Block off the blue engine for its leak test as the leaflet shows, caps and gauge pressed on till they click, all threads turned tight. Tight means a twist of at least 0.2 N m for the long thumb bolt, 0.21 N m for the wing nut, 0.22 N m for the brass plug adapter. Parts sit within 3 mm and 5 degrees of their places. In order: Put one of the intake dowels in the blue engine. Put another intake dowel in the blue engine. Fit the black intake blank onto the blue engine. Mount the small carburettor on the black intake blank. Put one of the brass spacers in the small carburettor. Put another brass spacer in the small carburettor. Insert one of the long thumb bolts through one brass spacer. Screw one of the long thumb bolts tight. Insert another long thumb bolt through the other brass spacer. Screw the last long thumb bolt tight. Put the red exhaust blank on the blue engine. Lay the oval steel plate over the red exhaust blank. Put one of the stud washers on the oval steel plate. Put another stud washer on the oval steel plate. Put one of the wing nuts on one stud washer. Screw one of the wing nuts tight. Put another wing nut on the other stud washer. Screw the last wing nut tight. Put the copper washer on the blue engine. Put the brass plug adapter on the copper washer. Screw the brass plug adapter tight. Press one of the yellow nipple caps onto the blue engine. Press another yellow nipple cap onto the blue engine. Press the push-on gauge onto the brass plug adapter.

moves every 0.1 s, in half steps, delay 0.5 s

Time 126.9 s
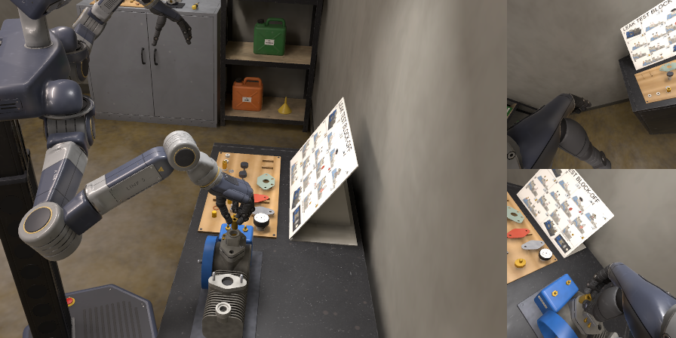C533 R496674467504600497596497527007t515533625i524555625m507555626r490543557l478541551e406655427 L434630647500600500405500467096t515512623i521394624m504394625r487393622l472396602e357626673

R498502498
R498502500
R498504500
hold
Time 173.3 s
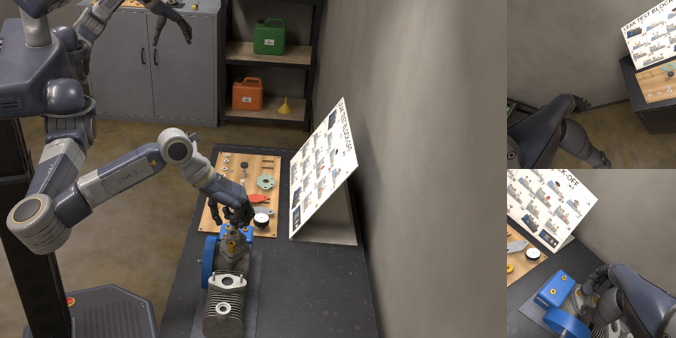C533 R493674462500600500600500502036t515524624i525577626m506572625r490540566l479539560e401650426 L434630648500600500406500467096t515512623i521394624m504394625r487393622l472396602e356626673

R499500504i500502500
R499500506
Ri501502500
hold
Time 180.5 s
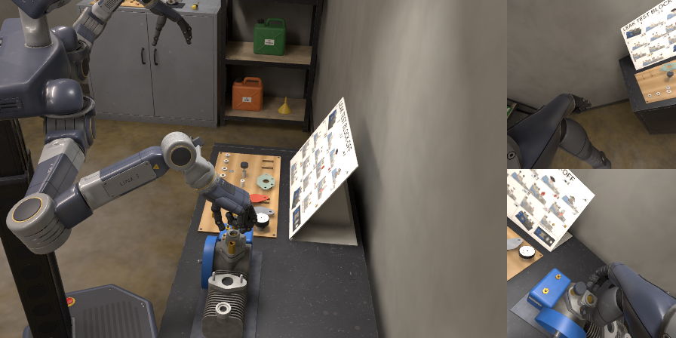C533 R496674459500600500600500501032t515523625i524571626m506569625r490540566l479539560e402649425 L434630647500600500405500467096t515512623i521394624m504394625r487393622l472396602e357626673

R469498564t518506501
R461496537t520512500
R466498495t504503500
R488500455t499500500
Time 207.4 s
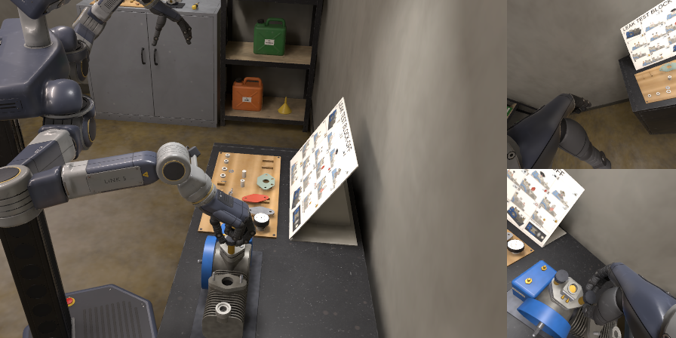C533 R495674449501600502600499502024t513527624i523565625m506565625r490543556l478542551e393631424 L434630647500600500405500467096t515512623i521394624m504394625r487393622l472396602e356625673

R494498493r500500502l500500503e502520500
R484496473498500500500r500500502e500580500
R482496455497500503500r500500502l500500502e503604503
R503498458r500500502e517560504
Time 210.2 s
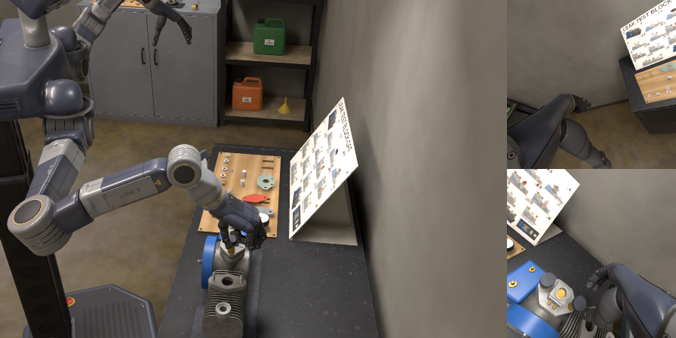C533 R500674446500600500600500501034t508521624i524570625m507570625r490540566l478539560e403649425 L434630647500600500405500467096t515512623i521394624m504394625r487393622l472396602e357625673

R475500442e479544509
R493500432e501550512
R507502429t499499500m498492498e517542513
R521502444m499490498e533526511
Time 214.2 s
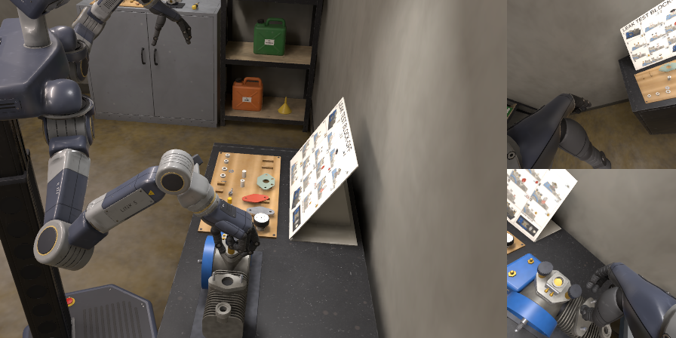C533 R497674441500600501600500502031t515523624i523569625m506569625r490540566l478539560e409668433 L433629646500600500405500467096t515512623i521394624m504394625r487393622l472396602e356625673

R458498495t502503500
R463498463t498499500
R475500442
R492500434t498499500
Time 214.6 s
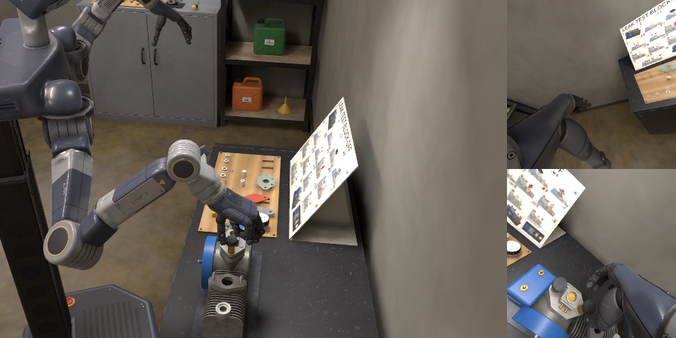C533 R498674452500600500600500502040t509515625i524570625m506570625r490540566l478539560e413669434 L434629646500600500405500467096t515512623i521394624m504394625r487393622l472396602e357625673

R502502432m498491499
R500502455m499489498
R496500480i498491499m500497499
Ri499494499m500501500
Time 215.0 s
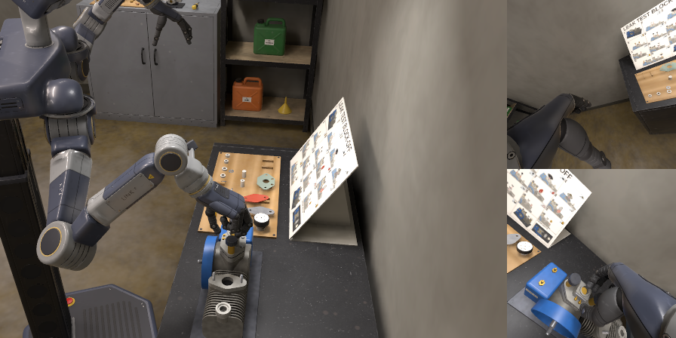C533 R491674454501600500600499502031t517525624i524570625m506571625r490540566l478539560e407672434 L434630647500600500406500467096t515512623i521394624m504394625r487393622l472396602e356625673

Ri500495499
hold
Ri500498500
R509498496i500499500
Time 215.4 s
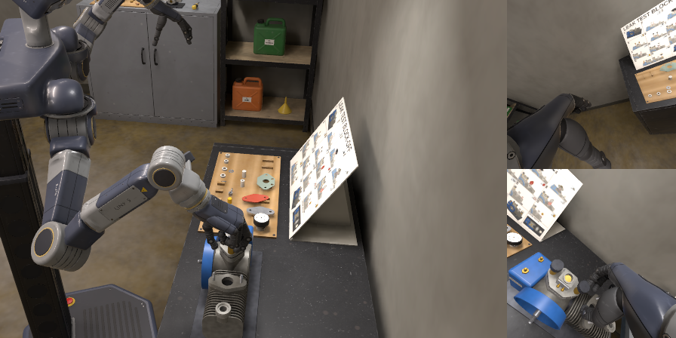C533 R491674443500600500600500502034t515523624i524574626m506570625r490540566l478539560e405671433 L434630647500600500405500467096t515512623i521394624m504394625r487393622l472396602e356626673

R526496488
R536496498i500502500e526482496
R537498521e531484500
R524500544i501502500e528494504
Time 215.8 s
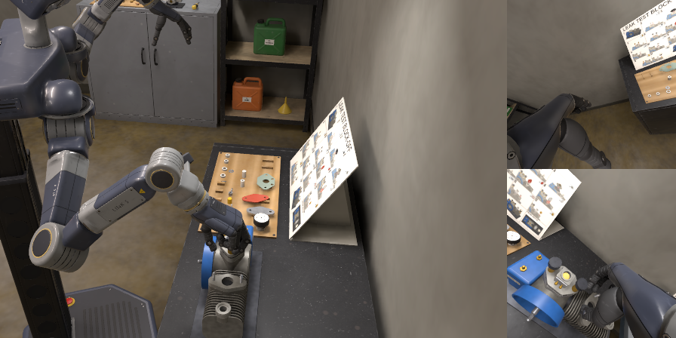C533 R491674442500600500600500501031t515524624i523568625m506570625r490540566l478539560e405671433 L434630647500600500405500467096t515512623i521394624m504394625r487393622l472396602e357625673

R509500559e520502506
R492498567
R478498568t513504501
R468498552t517510501
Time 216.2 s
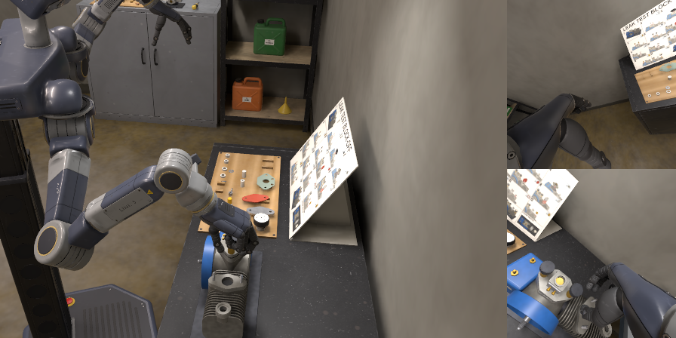C533 R496674441500600500600500502031t515524624i523568625m506570625r490540566l478539560e409669433 L434629647500600500405500467096t515512623i521394624m504394625r487393622l472396602e356625673

R460498515t506506500
R460500478t499501500
R467500450
R482500436e474496493
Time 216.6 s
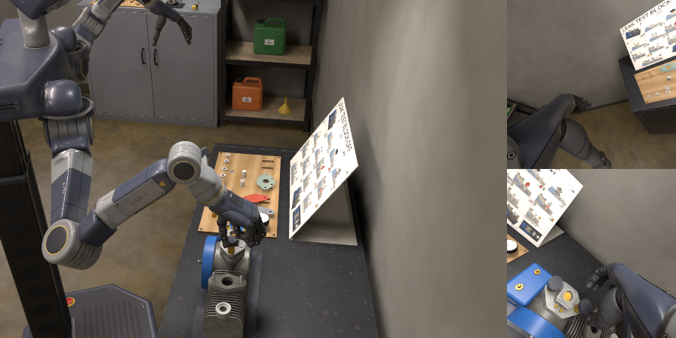C533 R499674450500600500600500501041t502515623i524570625m506570625r490540566l478539560e412668434 L434629646500600500405500468096t515512623i521394624m504394625r487393622l472396602e357625673

R500500426m499496499e486488491
R515500437i499500500m498488498e503486493
R527500453e520484496
R536500488i498495500m500499500e528486498
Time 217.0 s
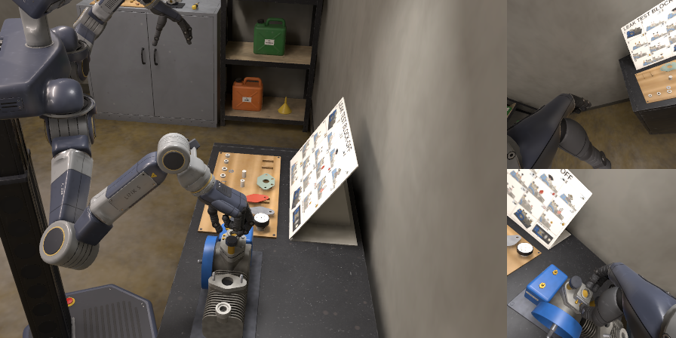C533 R492674455501600500600499502031t518524624i524570625m506570625r490540566l478539560e408672434 L434630648500600500406500467096t515512623i521394624m504394625r487393622l472396602e356626673

R537500521i500499500
R527498549
R512498565m500501500
R492498567
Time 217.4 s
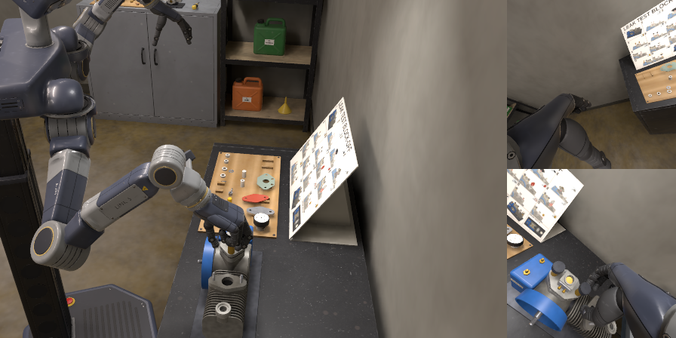C533 R492674443500600500600500502034t516524624i525574625m506571625r490540566l478539560e405670433 L434630647500600500406500467096t515512623i521394624m504394625r487393622l472396602e356625673

R476498567t513505500
R467496548t516512500e486510501
R460498515t504505500e473508498
R460500478t499501500e467508497
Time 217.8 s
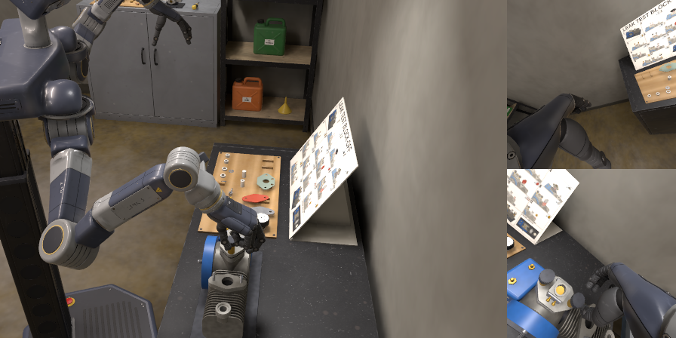C533 R499674445500600500600500501033t512522624i523570625m506570625r490540566l478539560e411668433 L434630647500600500405500467096t515512623i521394624m504394625r487393622l472396602e357625673

R467500450t497499500
R484500436
R502500426
R517500437m498488498
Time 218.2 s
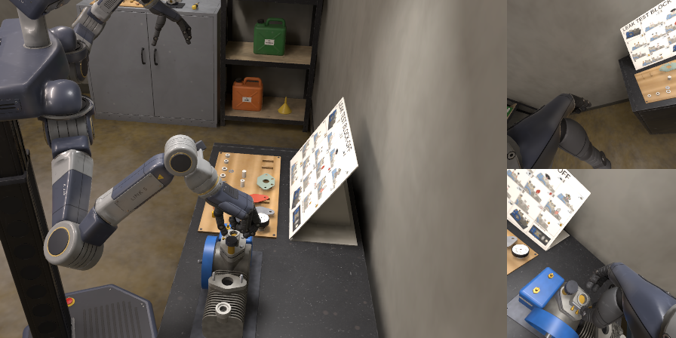C533 R496674457501600500600499502032t516523624i524570625m506570625r490540566l478539560e412670434 L434630647500600500406500467096t515512623i521394624m504394625r487393622l472396602e356625673

R527500453
R534500488i499496500m500499500
R537498521i500499500e531486500
R527498549e525490501
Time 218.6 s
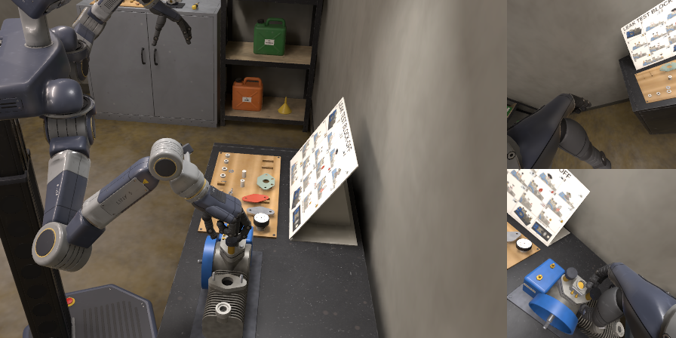C533 R491674450501600500600499503037t515524624i524570625m508580627r490540566l478539560e406672434 L433630648500600500406500467096t515512623i521394624m504394625r487393622l472396602e356625673

R512498563i500501500m500501500
R492498565
R476498569t513505501
R468498550t516511501
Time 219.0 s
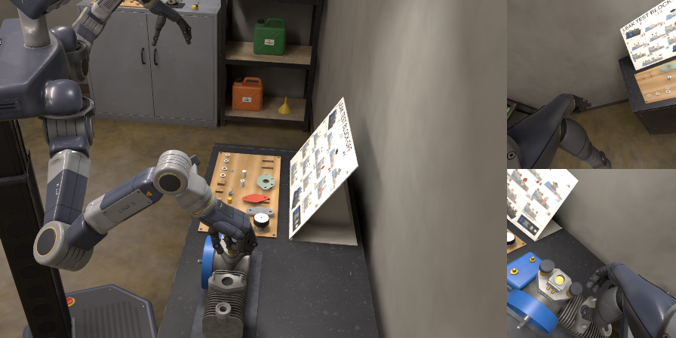C533 R496674440500600501600500502031t515524624i524570625m506569625r490540566l478539560e408669433 L433629646500600500405500467096t515512623i521394624m504394625r487393622l472396602e356625673

R460500515t506505500
R460500478t500501500
R467498450t497499500
R484500436e474494491
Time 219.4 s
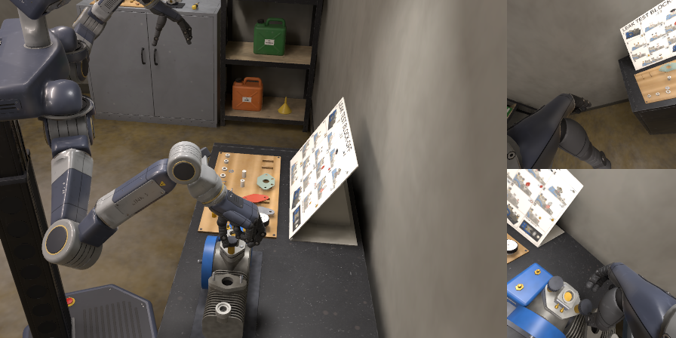C533 R499674450500600500600500501041t503514624i524570625m506570625r490540566l478539560e412669434 L434629646500600500405500468096t515512623i521394624m504394625r487393622l472396602e357625673

R499500427i500495499
R515502435m498489498
R526500451i498493499m499493498
R535500490i498495500m500499500
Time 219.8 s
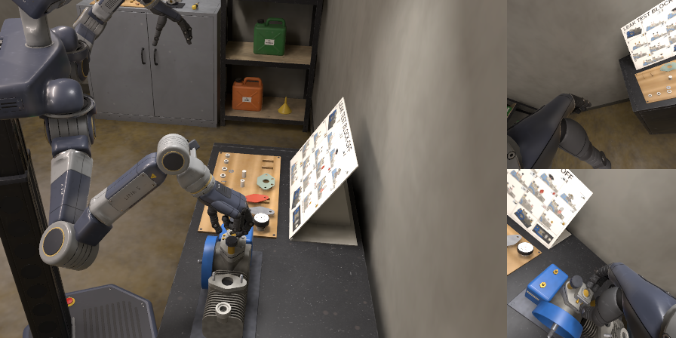C533 R492674455501600500600499502032t518524625i524572626m506570625r490540566l478539560e408672435 L434630648500600500406500467096t515512623i521394624m504394625r487393622l472396602e356626673

R538498523i499499500
R529498547
R512498563i500501500
R492498565e507504505
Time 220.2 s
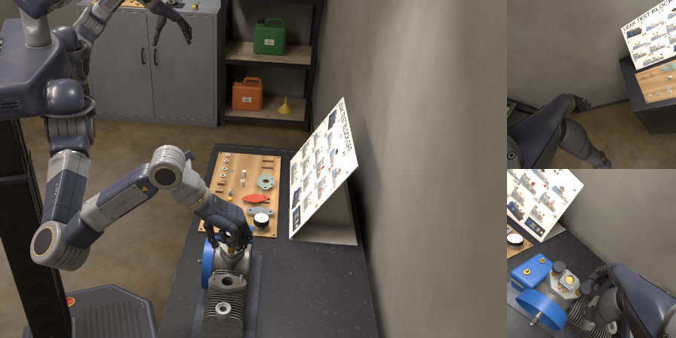C533 R492674443500600500600500502034t515523625i525574626m506571625r490540566l478539560e405671433 L434630647500600500406500467096t515512623i521394624m504394625r487393622l472396602e356626673

R475498565t512504500e497506503
R466498550t517510500
R460498515t506506500
R460500478t500501500
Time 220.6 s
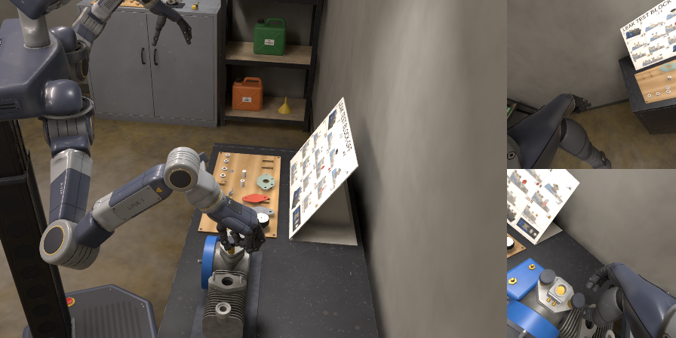C533 R499674445500600500600500502033t512522625i523569625m506570625r490540566l478539560e412669433 L434630647500600500405500467096t515512623i521394624m504394625r487393622l472396602e357625673

R467500452t497499500
R484500436
R500500424i500493499
R514500432m497490497e500482490
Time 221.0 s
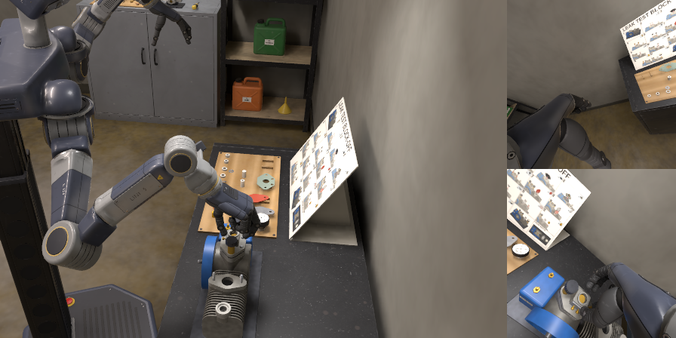C533 R496674457501600500600499502033t516523624i523570625m506570625r490540566l478539560e411670434 L434630647500600500406500467096t515512623i521394624m504394625r487393622l472396602e356625673

R526500451i498492499m499493498
R534500488m500499500
R538498523i499500500
R527498549i500501500
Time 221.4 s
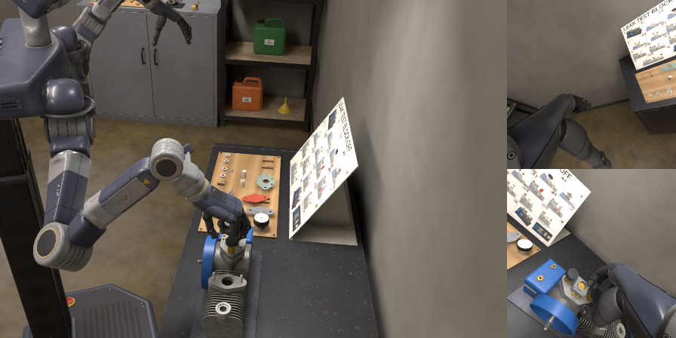C533 R491674451501600500600499503038t515524624i523573626m509579627r490540566l478539560e406672434 L434630648500600500406500467096t515512623i521394624m504394625r487393622l472396602e356625673

R512498563m500501500
R492498565
R476498567t514504501e499508504
R465496555t519507502
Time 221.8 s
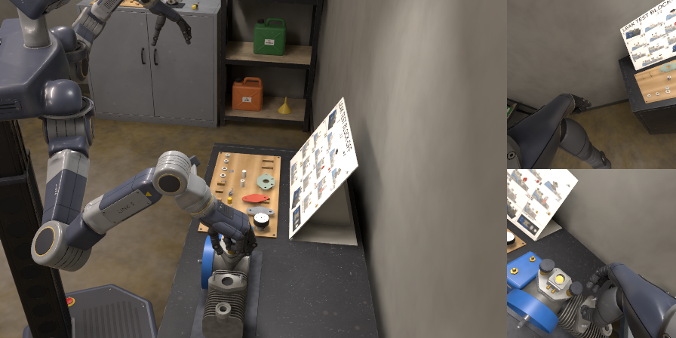C533 R496675440500600501600500502031t515523624i524569625m506569625r490540566l478539560e408669433 L433629646500600500405500467096t515512623i521394624m504394625r487393622l472396602e356625673

R461496519t510507500
R475500479t501501500
R501504447t498499500
R509504449500468500500
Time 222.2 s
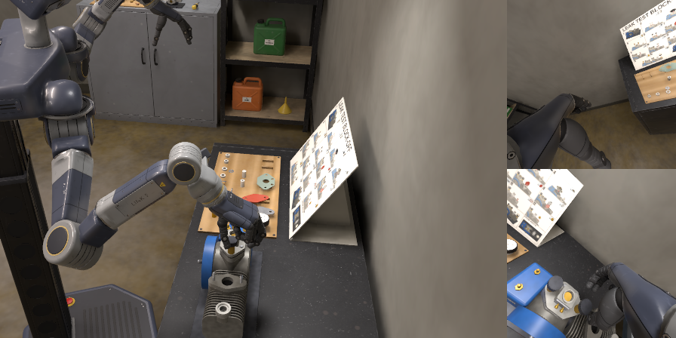C533 R499675449500600499600500501037t498518622i523570625m506570625r490540566l478539560e412669434 L434629646500600500405500468096t515512623i521394624m504394625r487393622l472396602e357625673

R505502476500426500500
R501498496500432500500e511484494
R498496502500468498500
hold
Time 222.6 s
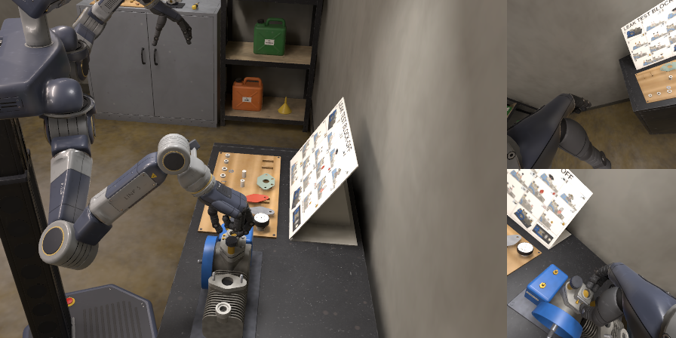C533 R493674455501600500600499502031t518524624i523570625m506570625r490540566l478539560e409671434 L434630648500600500406500467096t515512623i521394624m504394625r487393622l472396602e356625673

hold
hold
hold
R498500500
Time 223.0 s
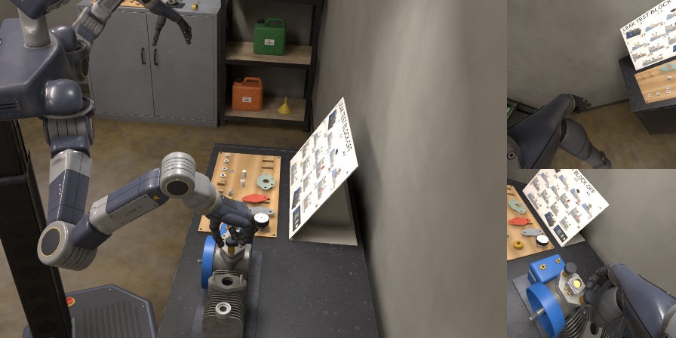C533 R495675448500600500593500538032t516523624i523570625m506570625r490540566l478539560e410669433 L434629647500600500406500467096t515512623i521394624m504394625r487393622l472396602e356625673

R498500500
R498500500
hold
hold
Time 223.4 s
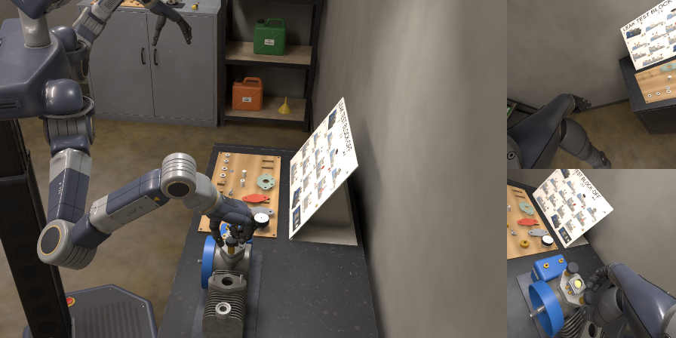C533 R494675449501600500591499541032t516523624i523570625m506570625r490540566l478539560e409669433 L434630647500600500405500467096t515512623i521394624m504394625r487393622l472396602e356625673

Rt499505500i500495500m500495500
hold
Rt500505500i500495500m500495500
Rt500505500i500495500m500495500
Rt500499500i500495500m500495500
Rt500499500i500495500m500500499
Rt501510498i499497499m500496498l501500499
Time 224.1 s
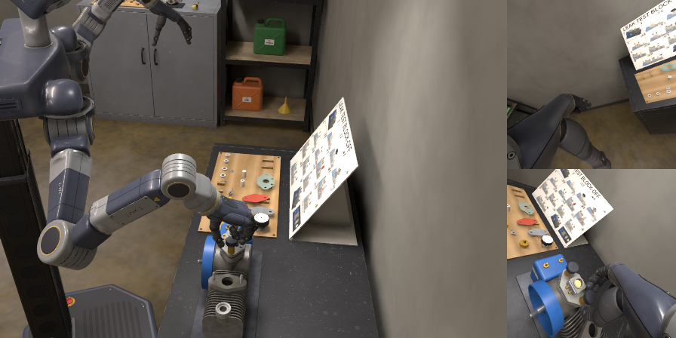C533 R494675449501600500591499541030t515524624i524569625m506569625r490540566l478539560e409669433 L434630647500600500405500467096t515512623i521394624m504394625r487393622l472396602e356625673

Rt502523493i499492497m500491496r500500497l501500497
Rt503530489i498489495m499487495
Rt502524492i499490497m499489496r500500497
Ri498490497m499488496r500500497l500500498
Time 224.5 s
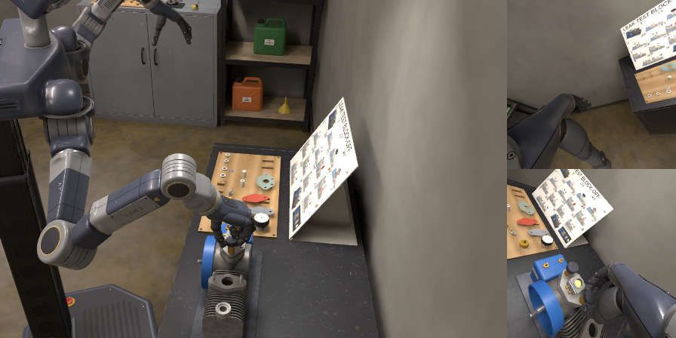C533 R494675449501600500591499541021t515527625i524563626m506564626r490540566l478539560e409669433 L434630647500600500405500467096t515512623i521394624m504394625r487393622l472396602e356625673

Rl501500498
Rr500500497l501501498
Rr500500497l500501498
hold
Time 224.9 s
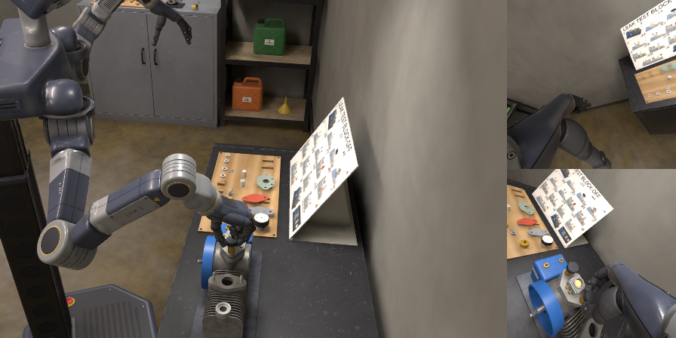C533 R494675449501600500591499541018t515530624i524562625m506564625r490540564l479539557e409669433 L434630647500600500405500467096t515512623i521394624m504394625r487393622l472396602e356625673

R498498500500512502500r500501497l500500498
R498500500500552502500
R498500498500586500500l500501498
R498498498500600500500e502500502
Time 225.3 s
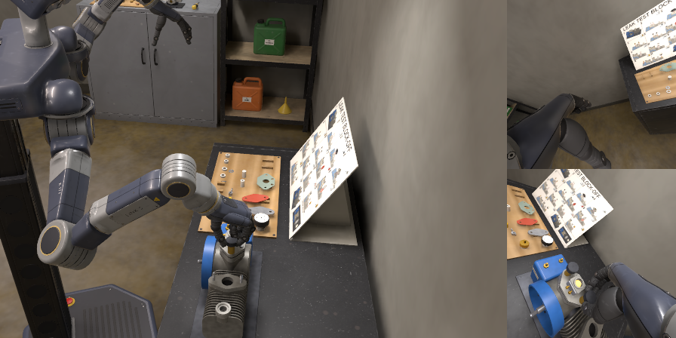C533 R494675449501600500591499541018t515530624i523561625m506563625r490540560l479540555e409669433 L434630647500600500405500467096t515512623i521394624m504394625r487393622l472396602e356625673

R498498498500590500500t506524491i498490496m500487494r499501499
R497498497500552498500t508526490i498489495m500485493l500501499
R497498497500518500500t511529488i498488495m499483492r499502499
Rt512531487i497488495m499482491
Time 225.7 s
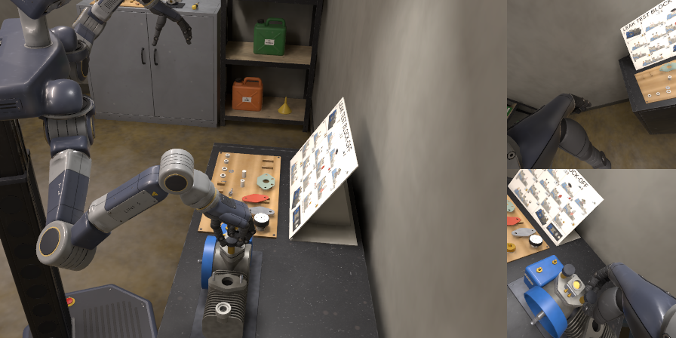C533 R494675449500600500599500516017t512530624i524561625m506564626r491541557l479540552e409670433 L434630647500600500405500467096t515512623i521394624m504394625r487393622l472396602e356625673

hold
R497498497500510500500t512531487
R497498497500536500500t513531487i497487495m499481492
R497498495500550500500e529486500
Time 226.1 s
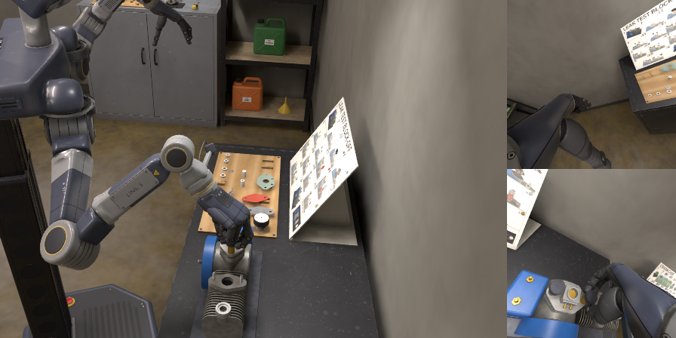C533 R495675449501600500594499466016t509531624i524559624m507565626r490542556l478542551e410670434 L434630647500600500406500467096t515512623i521394624m504394625r487393622l472396602e356625673

R495498497500534500500
R495496497t514531487m497481491
hold
R495498495t516531487m498480491
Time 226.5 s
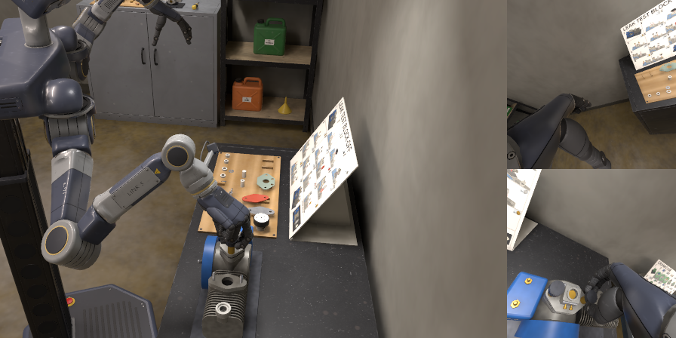C533 R495675449501600500592499460016t510531624i524560624m507565625r490543556l478542551e411670434 L434630647500600500405500467096t515512623i521394624m504394625r487393622l472396602e356625673

R496498499500500500500
hold
hold
hold
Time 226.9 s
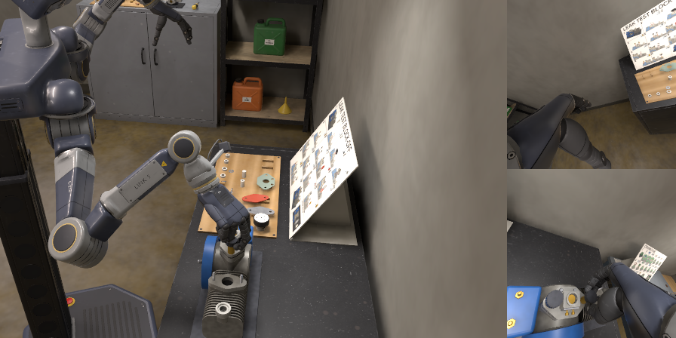C533 R495675449501600500582499443016t510532624i524560625m506565626r490543556l478542551e414669434 L434630647500600500405500467096t515512623i521394624m504394625r487393622l472396602e356626673

R498498500500500500500
hold
Rt515531486i497485494
hold
Rt513527489i497488495m500484493
R496498499t501511497i499495499m500493498
Rt486490503i501503501m500501501
